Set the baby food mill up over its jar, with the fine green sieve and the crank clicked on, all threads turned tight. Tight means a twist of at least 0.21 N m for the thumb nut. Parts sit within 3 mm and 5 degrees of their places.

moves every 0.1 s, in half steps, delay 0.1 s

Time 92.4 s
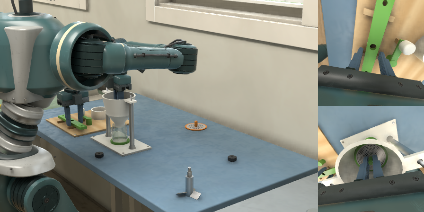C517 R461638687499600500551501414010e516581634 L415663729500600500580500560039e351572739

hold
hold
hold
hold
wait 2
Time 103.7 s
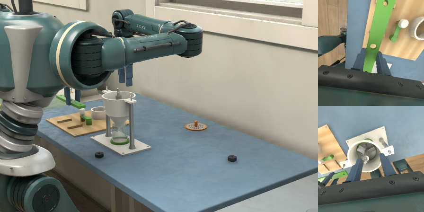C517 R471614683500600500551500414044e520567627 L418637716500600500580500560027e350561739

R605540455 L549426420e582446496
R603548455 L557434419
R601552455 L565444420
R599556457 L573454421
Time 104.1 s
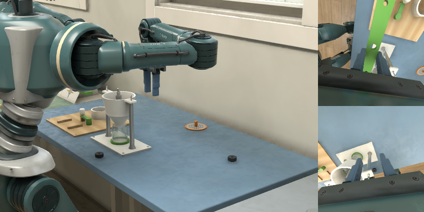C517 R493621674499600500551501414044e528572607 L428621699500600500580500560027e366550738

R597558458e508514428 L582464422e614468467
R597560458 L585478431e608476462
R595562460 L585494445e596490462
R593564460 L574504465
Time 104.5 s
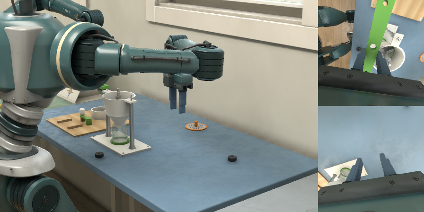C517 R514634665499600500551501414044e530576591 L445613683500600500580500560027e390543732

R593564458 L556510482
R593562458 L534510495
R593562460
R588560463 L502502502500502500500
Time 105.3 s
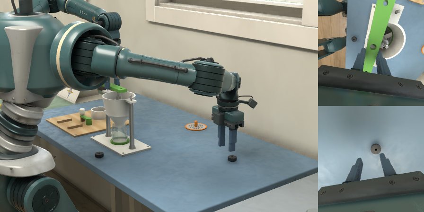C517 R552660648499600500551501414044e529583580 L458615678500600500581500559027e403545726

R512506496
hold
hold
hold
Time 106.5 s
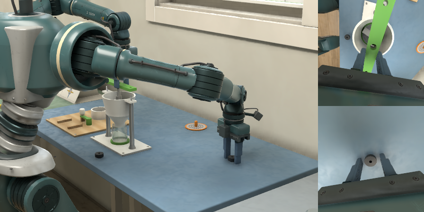C517 R555668647500600500551500414044e529587582 L465615684500600500580500560027e405547726

L500526500
L500526500
L500526500
L500526498
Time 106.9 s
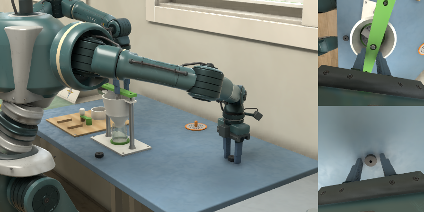C517 R555668647500600500551500414044e529587582 L465621684500600500580500560027e406550726

L500516498
hold
hold
hold
L500502500498500500517
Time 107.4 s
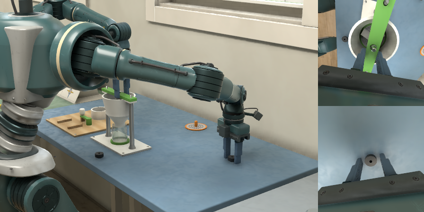C517 R555668647500600500551500414044e529587582 L465624683500600500580500560027e406551726

hold
hold
hold
hold
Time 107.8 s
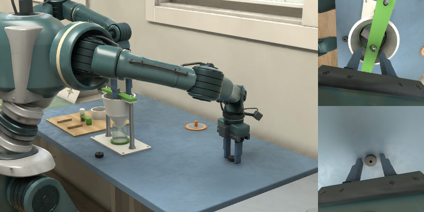C517 R555668647500600500551500414044e529587582 L465624683500600499580500560044e406552727

hold
L500488500
L500468500
L492450489500488500500
L479440467500468500500e492452487
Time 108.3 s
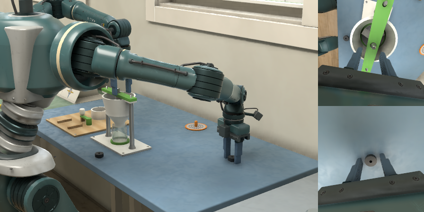C517 R555668647500600500551500414044e529587582 L465619683500600499580500561044e406550727

L464454445500452502500
L454484430500440502500
L451522428500434500500
L454558430500434500500
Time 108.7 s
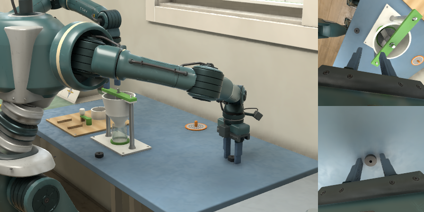C517 R555668647500600500551500414044e529587582 L457613671500600500552500586044e405541723

L461584439500444502500
L469602452500456502500
L477612465500468500500e551540474
L484616476498476500500e549548475
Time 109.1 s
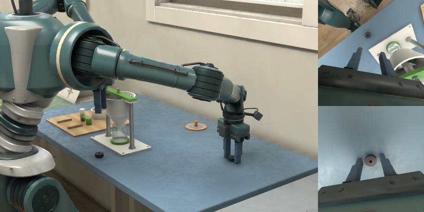C517 R555668647500600500551500414044e529587582 L449632659500600501516499599044e414543717

L490610485498484500500e543556478
L495602491500492500500
L497584494500496498500
L500560498
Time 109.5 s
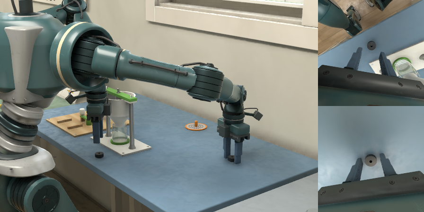C517 R555668647500600500551500414044e529587582 L447655656499600500506500600044e424555712

L500536500
hold
L500502500
hold
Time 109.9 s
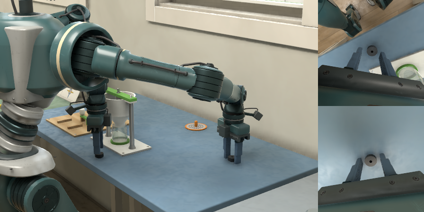C517 R555668647500600500551500414044e529587582 L447662656500600500506500600044e426561711

hold
L503506504
L503512506
L503524504
L502532502e502532502
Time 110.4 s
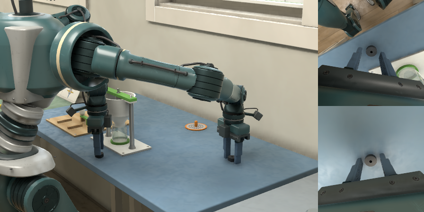C517 R555668647500600500551500414044e529587582 L448663656500600500506500600044e426562711

L500522500e500530502
hold
L500500500
hold
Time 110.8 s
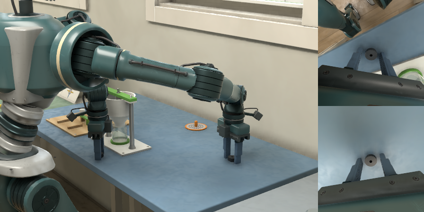C517 R555668647500600500551500414044e529587581 L448667656500600500506500600044e426566712

L500500500500500500460
L500500500500500500460
L500500500500500500460
hold
hold
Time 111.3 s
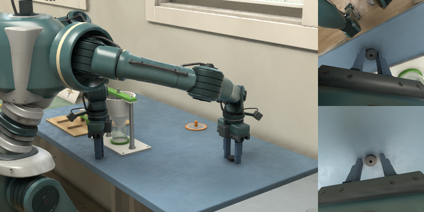C517 R555668647500600500551500414044e529587581 L448667656500600500506500600027e426567712

hold
L500496500
L498480500
L496458501500498500500
L489430506500494502500
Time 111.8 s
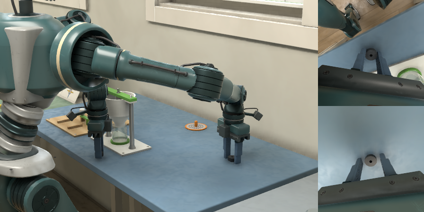C517 R555668647500600500551500414044e529587581 L448666656500600500506500600026e426565712

L481408511500486502500
L477396522500472500500e452422529
L474392532500458500500
L478400542500444502500
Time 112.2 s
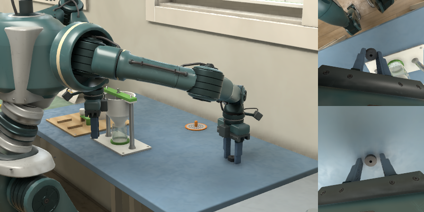C517 R555668647500600500551500414044e529587582 L444647659500600500494500600026e418552717

L483412547500434502500
L489426548500430500500
L493440550500432500500
L497450549500432502500e441466513
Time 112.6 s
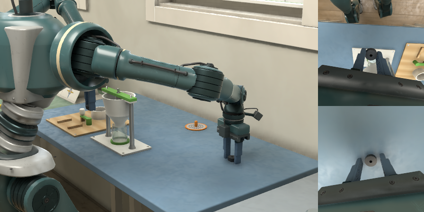C517 R555668647500600500551500414044e529587582 L440628668501600500450500587026e402540724

L499456549500430502500e447468508
L501462548500430500500e451474507
L503468548500432500500e454480507
L505472548500432500500e462482501
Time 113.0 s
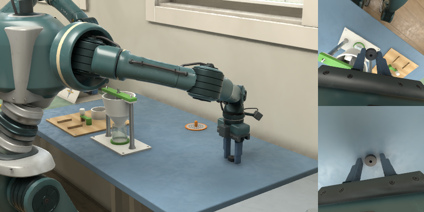C517 R555668647500600500551500414044e529587582 L440618679500600500414500550026e390533727

L507476548500432500500
L509478549500432500500
L511482549500432500500
L515484548500430500500
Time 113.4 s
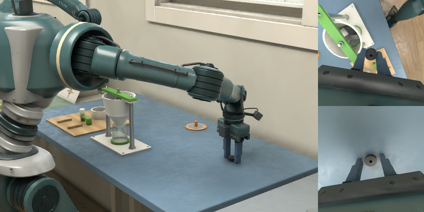C517 R555668647500600500551500414044e529587582 L441612689500600500400500501026e382530727

L517488546500432502500
L522492543500434500500
L528496538500440500500
L533502530502456500500
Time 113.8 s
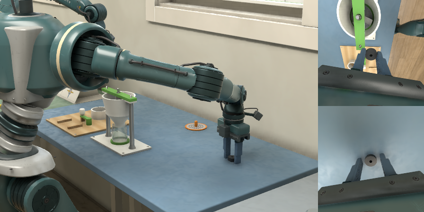C517 R555668647500600500551500414044e529587582 L445610699500600500412500452026e380528727

L533506517502474500500
L521504507500488500500
L506502501
hold
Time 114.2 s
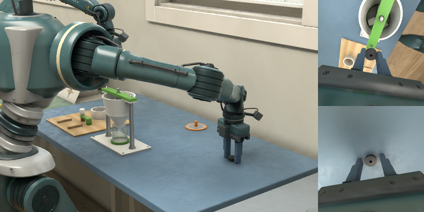C517 R555668647500600500551500414044e529587582 L451610704500600500426500433026e384528725

hold
L498512500
L498526500
L498532498500500502500
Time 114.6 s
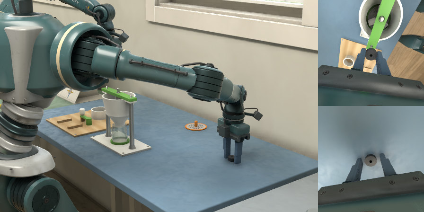C517 R555668647500600500551500414044e529587582 L451611704500600500426500433026e385529726

L498532498e514504498
L500532500
L500528500500506500500
L500518500500544500500
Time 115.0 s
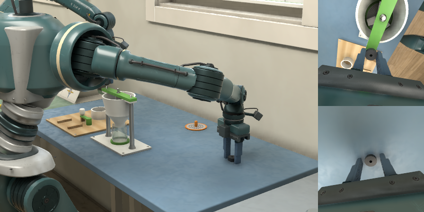C517 R555668647500600500551500414044e529587582 L450618703499600500426500433026e387530726

L498508500500580500500
L498506498500562500500
L498506498500524500500
hold
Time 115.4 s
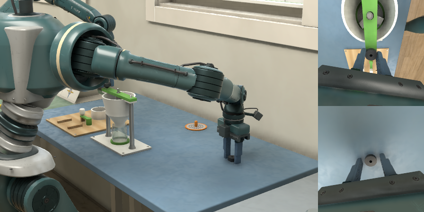C517 R555668647500600500551500414044e529587582 L450620704499600501406500466026e387534728

hold
L498506498500502500515
hold
L498506498500500500500
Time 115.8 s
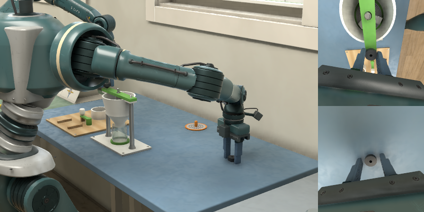C517 R555668647500600500551500414044e529587582 L450620703499600501405499468032e387534728

hold
hold
hold
L495498507
L482494515
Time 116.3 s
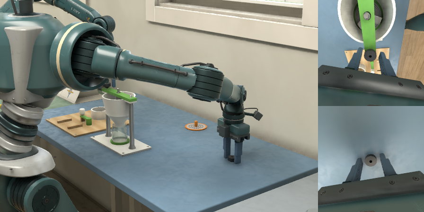C517 R555668647500600500551500414044e529587582 L450620703499600501405500468041e387534728

L481494511498500498500
L495498493
L504500475
L507500467
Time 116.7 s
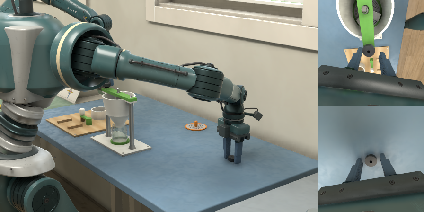C517 R555668647500600500551500414044e529587582 L448620704501600500405501468042e384534729

L501500465
L491500469
L480502473
L467502479
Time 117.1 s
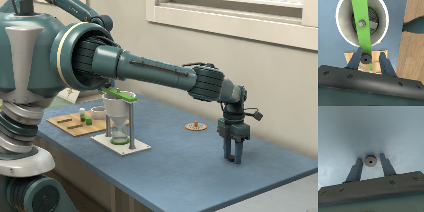C517 R555668647499600500551500414044e529587581 L449619698501600500405501468043e387533728

L460502492
L466502505
L474500516
L480500527
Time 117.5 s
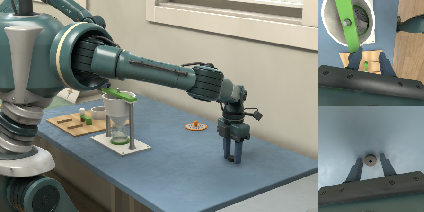C517 R555668647500600500551500414044e529587581 L442620696501600499405501469041e383532728

L486500532
L493500533
L499500533
L505502532
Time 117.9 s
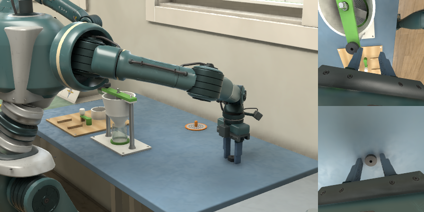C517 R555668647500600500551500414044e529587582 L439619702500600499405500468041e378533730

L516500526
L525500519
L531500508502500500500
L530500500
